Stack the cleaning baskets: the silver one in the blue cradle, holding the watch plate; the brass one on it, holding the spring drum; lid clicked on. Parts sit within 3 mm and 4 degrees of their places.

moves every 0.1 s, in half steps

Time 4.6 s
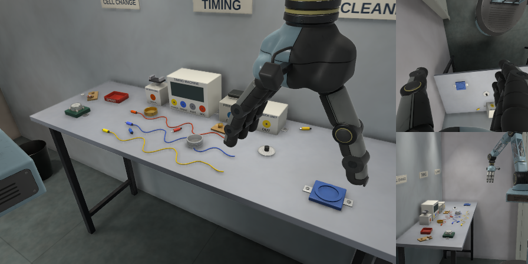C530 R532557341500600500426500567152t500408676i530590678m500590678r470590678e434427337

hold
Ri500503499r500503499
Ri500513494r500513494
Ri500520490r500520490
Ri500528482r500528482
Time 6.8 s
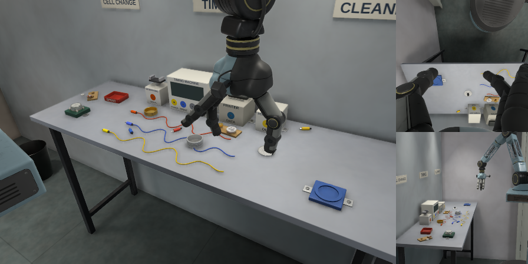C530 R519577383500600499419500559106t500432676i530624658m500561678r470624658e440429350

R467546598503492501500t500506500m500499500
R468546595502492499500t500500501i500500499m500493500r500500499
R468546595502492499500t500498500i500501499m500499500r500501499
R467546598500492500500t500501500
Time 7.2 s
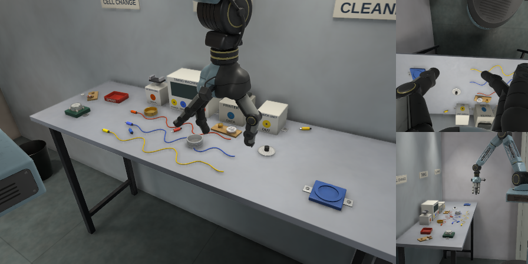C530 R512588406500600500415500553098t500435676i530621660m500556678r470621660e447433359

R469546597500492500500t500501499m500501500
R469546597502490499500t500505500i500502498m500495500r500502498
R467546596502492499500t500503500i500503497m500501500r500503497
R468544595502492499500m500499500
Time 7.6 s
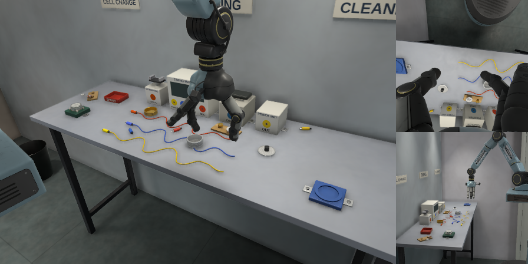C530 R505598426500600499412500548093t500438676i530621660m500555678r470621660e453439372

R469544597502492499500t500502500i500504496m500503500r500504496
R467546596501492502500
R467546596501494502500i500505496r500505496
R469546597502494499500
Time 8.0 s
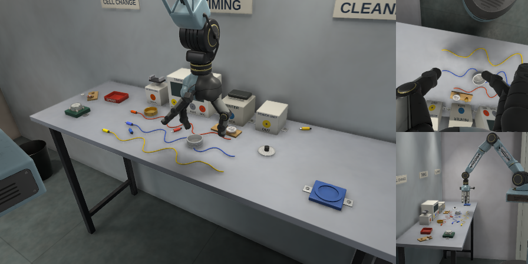C530 R498608446499600499410500544094t500439676i530623658m500557678r470623658e458446386

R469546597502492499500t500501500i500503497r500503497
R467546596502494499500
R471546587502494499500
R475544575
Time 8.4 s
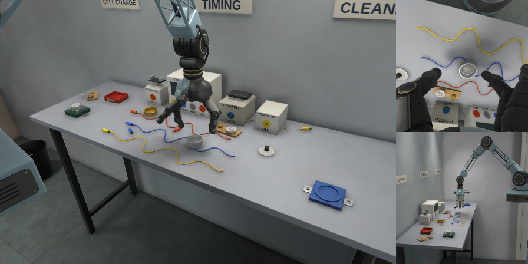C530 R492618465500600500408500539094t500440676i530625657m500557678r470625657e461455401

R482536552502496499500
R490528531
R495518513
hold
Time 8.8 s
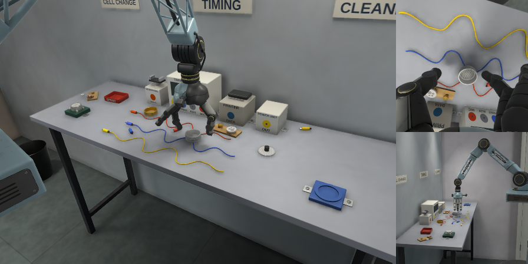C530 R490623471500600500408500538094t500440676i530625657m500557678r470625657e462460408

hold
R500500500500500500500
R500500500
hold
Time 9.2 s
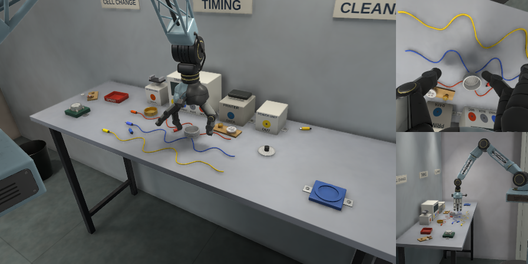C530 R490623471500600500408500538094t500440676i530625657m500557678r470625657e462461409

hold
hold
R500500504500510500500
R499500512500520500500
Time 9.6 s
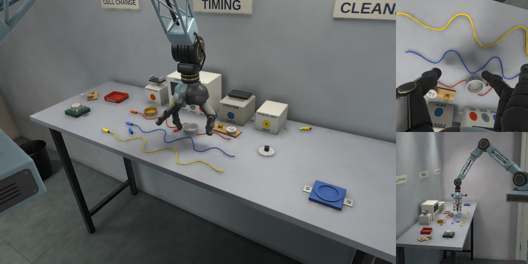C530 R490623472500600500410500543094t500440676i530625657m500557678r470625657e461461409

R495500522500526500500
R494500531500530500500
R491498544500536500500
R492498550500538500500
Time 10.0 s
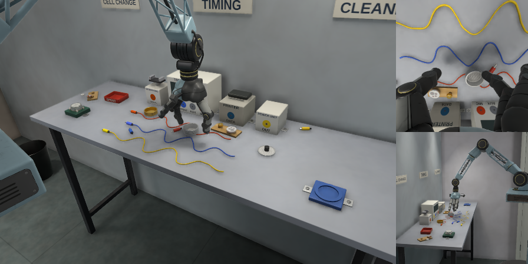C530 R489623480500600500422500563094t500440676i530625657m500557678r470625657e458462415

R489500553500538500500
R489500553500538500500
R491498548500536500500
R493498538500534500500
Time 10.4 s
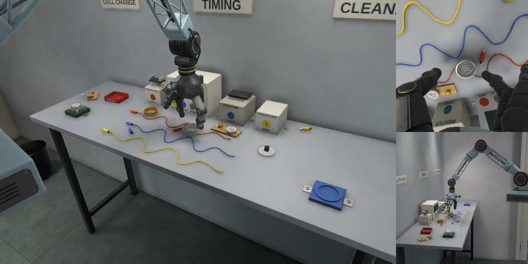C530 R487623490500600500442500581094t500440676i530625657m500557678r470625657e453464423

R497500523500528500500
R496500515500522500500
R499500507502514499500
hold
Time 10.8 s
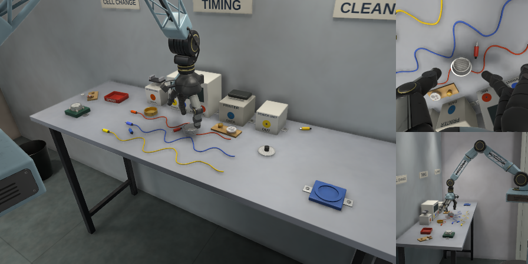C530 R486623493500600500454500589094t500440676i530625657m500557678r470625657e451465427

R500500500500500500500
hold
hold
hold
hold
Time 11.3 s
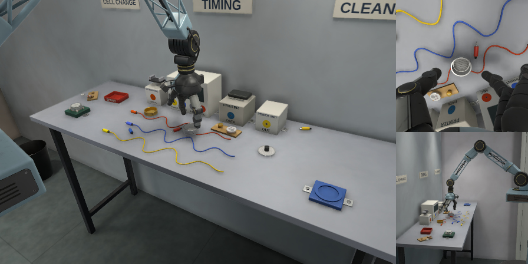C530 R486623493500600500454500589094t500440676i530625657m500557678r470625657e451465427

R502506499t500503500m500496500
R500514500t500505500m500495500
R499524498m500495500
R499532498m500495500
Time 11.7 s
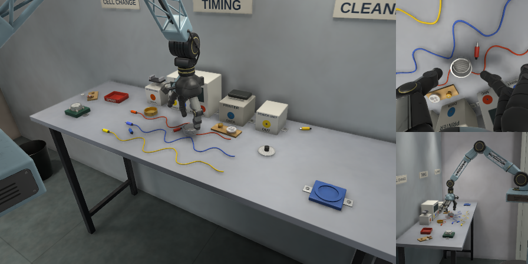C530 R486625493500600500454500589087t500443676i530625657m500553678r470625657e452467428

R499532498t500502500m500495500
R500528500t500504500m500495500
R500518500t500504500m500495500
R500512500t500505500m500495500
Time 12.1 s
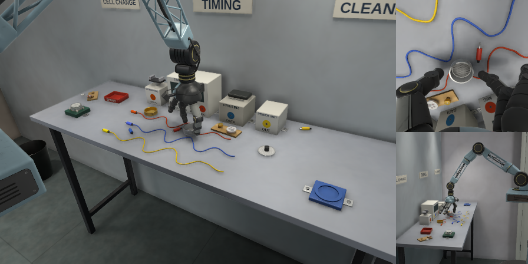C530 R486631493500600500454500589078t500446676i530625657m500548678r470625657e453471430

R500510500t500505500m500495500
R500508500t500505500m500495500
R499508498t500505500m500495500
R499506498t500505500m500495500
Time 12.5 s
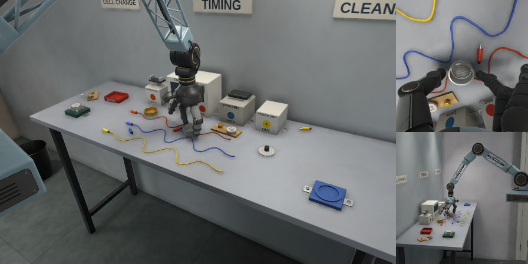C530 R486633493500600500454500589068t500451676i530625657m500542678r470625657e453472430

R500504500t500505500m500495500
Rt500505500m500495500
Rt500505500m500495500
Rt500505500m500495500
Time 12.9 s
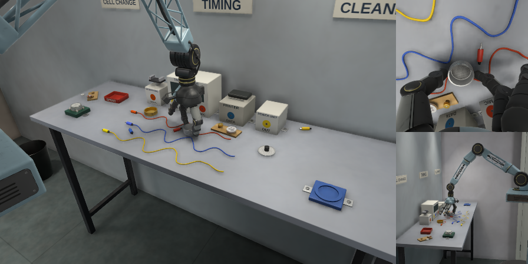C530 R486634493500600500454500589057t500457676i530625657m500537678r470625657e454472431

Rt500501500m500499500
Rt500503499i500498502m500495499r500498502
Rt500506499i500493506m500490498r500493506
Rt500508498m500487497
Ri500492506r500492506
R500492500t500509498i500492506m500488497r500492506
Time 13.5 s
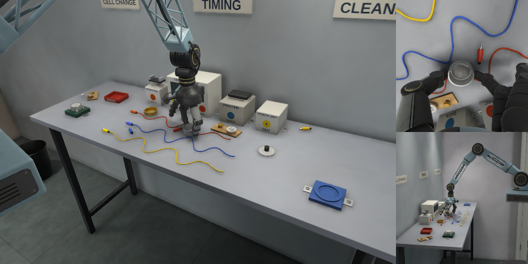C530 R486634493500600500454500589054t500458676i530618662m500536678r470618662e454472431

R502482499i500492506r500492506
R503466497t500508499i500492505m500487497r500492505
R508454490i500492505r500492505
R528450470i500492505r500492505
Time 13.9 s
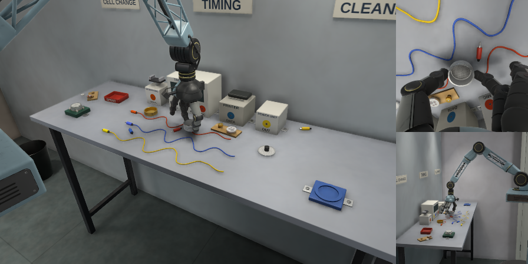C530 R486629492500600500454500589054t500458676i530610668m500536678r470610668e452468428

R550458451500498500500i500492505r500492505
R569476434500496500500i500492505r500492505
R576490426500494500500i500493504r500493504
R579498423500492500500
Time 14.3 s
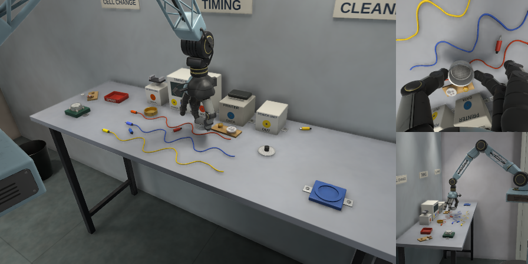C530 R500622480500600500451500587054t500458676i530600675m500536678r470600675e458464417

R579500423500492500500
R577500423498492501500
R577500423498492501500
R577500423500492500500
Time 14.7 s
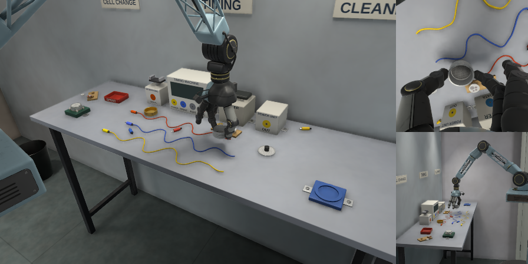C530 R514621466500600500447500585054t500458676i530598676m500535678r470598676e468465406

R578500421500492500500
R579500423499492498500
R577500423499490498500
R578500425500490500500
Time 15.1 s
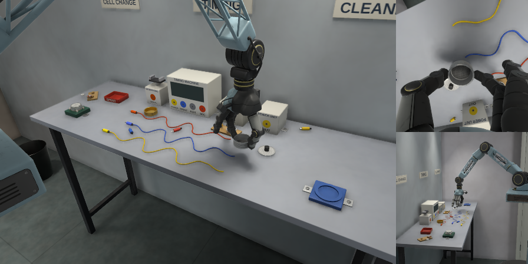C530 R532622447500600500441500580054t500458676i530597676m500535678r470597676e476467394

R579500423500490500500
R578500421499490498500
R577500423501490497500
R578498425500492500500
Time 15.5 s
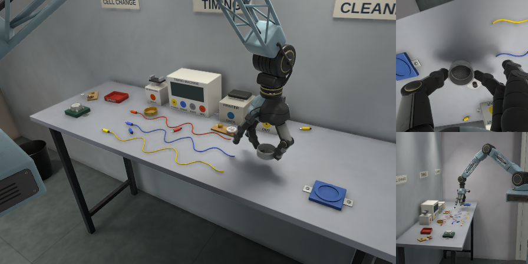C530 R549622431500600500435500576054t500458676i530597676m500535678r470597676e483471382

R579500423500492500500
R577500423499492498500
R576500424499492498500
R576500424500492500500
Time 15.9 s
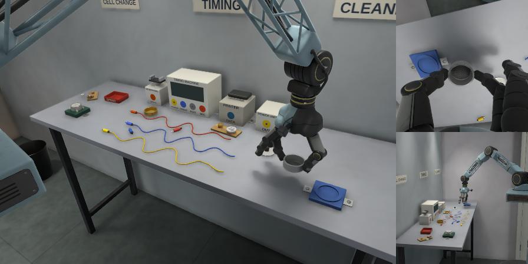C530 R565622415500600500430500572054t500458676i530597676m500535678r470597676e489477371

R578502425500494500500
R568506432499494498500
R556508444499494498500
R536512464
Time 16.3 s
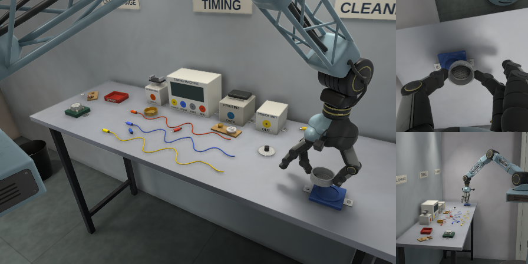C530 R578622403500600500427500568054t500458676i530597676m500535678r470597676e495485362

R521514478
R509510491
hold
hold
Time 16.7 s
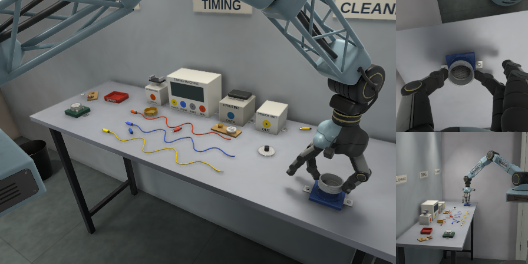C530 R582625398500600500427500568054t500458676i530597676m500535678r470597676e496488361

hold
hold
hold
R500508504
R501516506
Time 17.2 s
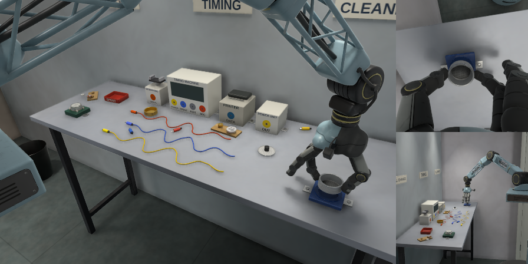C530 R582626399500600500427500568054t500458676i530597676m500535678r470597676e496488361

R501524506
R501524502
R500520500
R500514500
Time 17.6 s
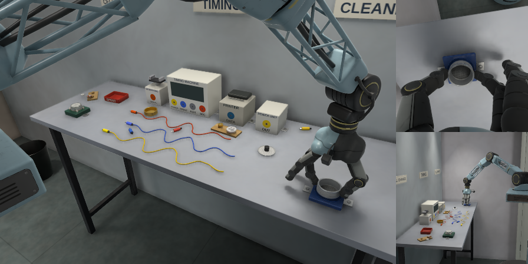C530 R582630399500600500427500568054t500458676i530597676m500535678r470597676e498491362

hold
R500504500
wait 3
Rt500505500i500501499m500491499r500501499
Rt500492504i500508495m500505503r500508495
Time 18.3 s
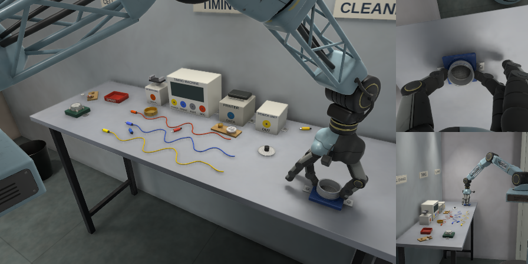C530 R582631399500600500427500568054t500458676i530597676m500535678r470597676e498492362

Rt500470505i500516491m500528505r500516491
Rt500457502i500519488m500549502r500519488
Rt500458497i500517488m500544498r500517488
Rt500472495i500508493m500527496r500508493
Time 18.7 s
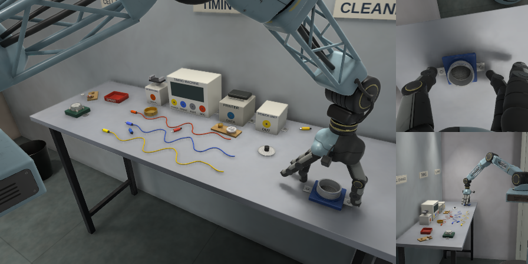C530 R582631399500600500427500568131t500422680i530615666m500576682r470615666e498492362

Rt500487496i500507494m500514496r500507494
Rt500493498i500506495r500506495
Rt500495498
R500496500t500501499i500508493m500497500r500508493
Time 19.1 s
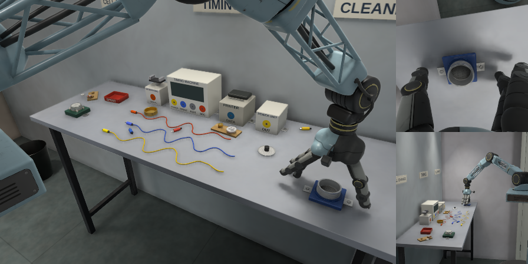C530 R582631399500600500427500568152t500407676i530618663m500590678r470618663e498492362

R500490500t500507500m500492500
R498480501t500510500m500489500
R498470501t500511499m500489499
R494464507500498500500t500509499m500490499
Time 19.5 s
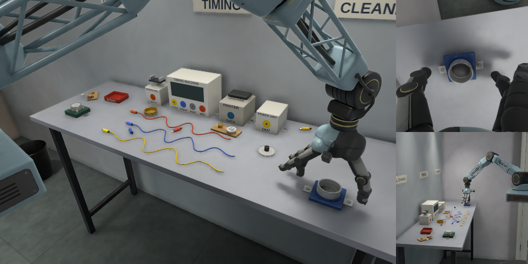C530 R582627399500600500427500568138t500417677i530622660m500578678r470621660e497489362

R484464523t500508499m500490499
R472472541501496502500t500507500m500490500
R464484556500494500500t500507500m500489500
R460494562500492500500t500507500m500489501
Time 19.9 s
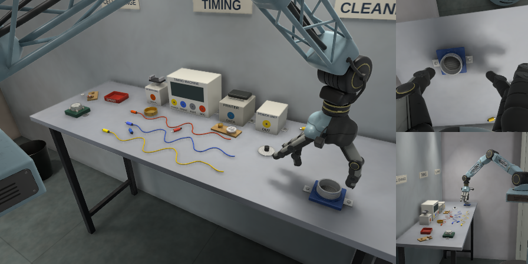C530 R578622405500600500425500566119t500425676i530622660m500568678r470622660e494484365

R455500566500492500500t500508499m500488500
R455502566500492500500t500508500m500488500
R457502565500490500500t500508500m500488500
R457502565501488502500t500509500m500489496
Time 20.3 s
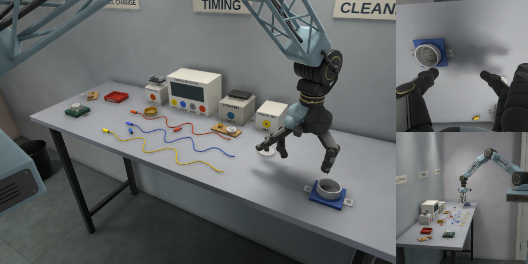C530 R568622420501600500421501561094t500434676i530622660m500552678r470622660e491481372

R457500565501488502500t500509500m500489491
R456500564500488500500t500510500m500495496
R457500565500488500500t500510500m500496494
R459500565500488500500t500510500m500498496
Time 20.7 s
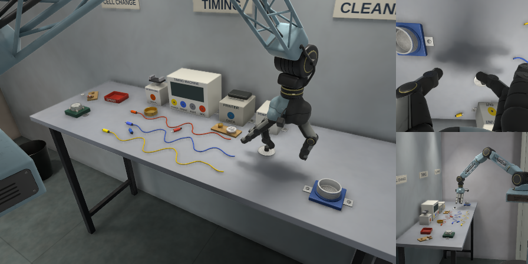C530 R559622434500600500416500554075t500444676i530622660m500542672r470622660e489479379

R457502565500488500500t500510496
R457502565500486500500t500510490
R457500565500486500500t500503498m500497499
R457500565501488502500t500502503i500500499m500494499r500500499
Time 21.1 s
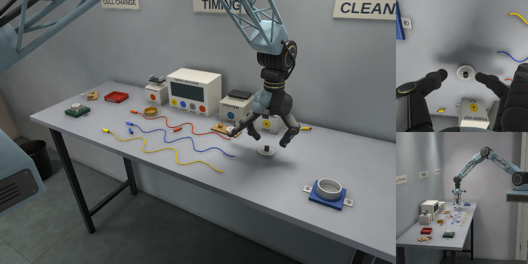C530 R551623448500600500411500545061t500456670i530622660m500539668r470622660e486478387

R456500564501488502500t500502497i500503497m500501500r500503497
R456502564500486500500t500503497i500503497m500499500r500503497
R458502563500488500500t500504497i500503497m500497500r500503497
R457500565500488500500t500501496i500505496m500502500r500505496
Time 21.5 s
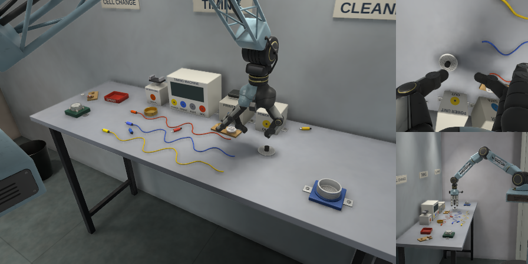C530 R542623461500600500407500537056t500458670i530620661m500537667r470620661e484479394

R457500565500488500500t500500497
R457500565500488500500t500499497i500505496r500505496
R457502565500490500500t500499498i500504496r500504496
R460502562500490500500i500502498r500502498
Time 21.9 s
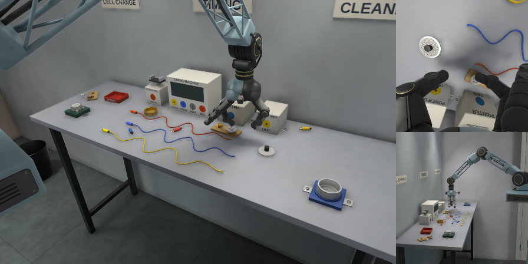C530 R534623473500600499405500530057t500458666i530623659m500539667r470623659e481480402

R460504558502490499500
R467506548502492499500
R473510538500494500500
R482512528500494500500
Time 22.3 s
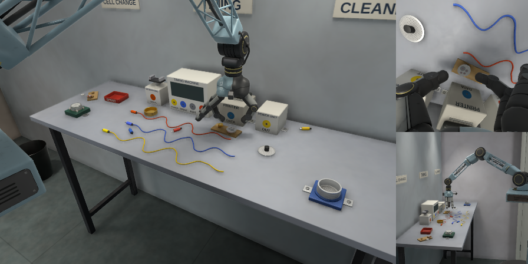C530 R526624484500600500403500524058t500458666i530624657m500539667r470624657e478482409

R490512518
R496508506
hold
hold
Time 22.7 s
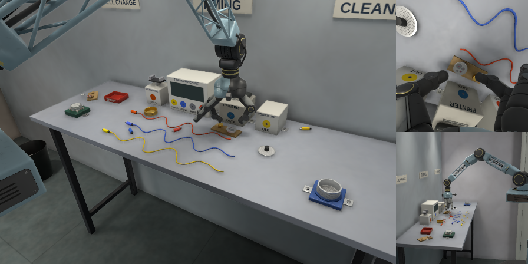C530 R524626487500600500402500522058t500458666i530624657m500539667r470624657e478483411

hold
hold
hold
R501508502t500504495m500496495
R503516501t500505492m500495493
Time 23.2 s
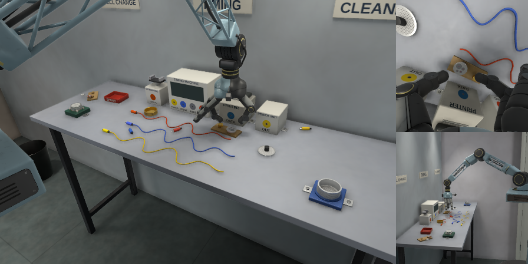C530 R524627488500600500402500522054t500460664i530624657m500537665r470624657e478483411

R503530501
R502536499m500496497
R500534500t500501499m500496499
R498524501t500501500
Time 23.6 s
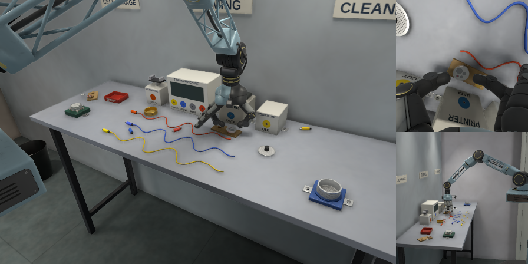C530 R525634488500600500402500522045t500464657i530624657m500532660r470624657e480488412

R498516501t500502501m500495500
R500508500t500503501m500495500
R500504500t500503501m500495500
Rm500495500
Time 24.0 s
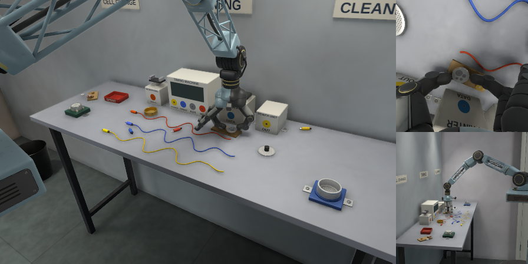C530 R525636488500600500402500522037t500466658i530624657m500527660r470624657e480489413

Rt500505500m500495500
Rt500506500m500495500
Rm500495500
Rt500500499m500499499
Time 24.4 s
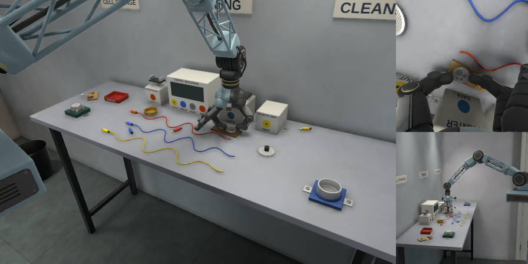C530 R525636488500600500402500522031t500470659i530624657m500524661r470624657e480489413

R500500500t500501498i500498502m500495497r500498502
Rt500502498i500493506m500494497r500493506
hold
Rt500504499i500492506m500494498r500492506
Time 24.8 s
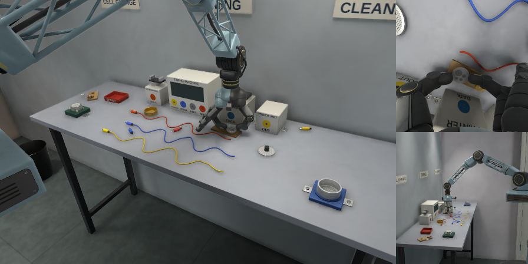C530 R525636488500600500402500522031t500469658i530619662m500523660r470619662e480489413

R500498500i500492506r500492506
R500490500i500492506r500492506
R500480500i500492505r500492505
R503462497i500492505r500492505
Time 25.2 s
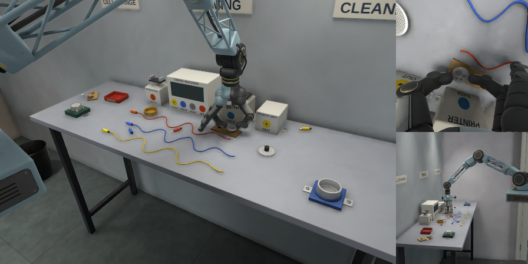C530 R525633488500600500402500522031t500469658i530609669m500523660r470609669e480488413

R506448489501502502500
R522442466501506502500i500494504r500494503
R539446441500508500500
R555466418498512501500i500496502r500495502
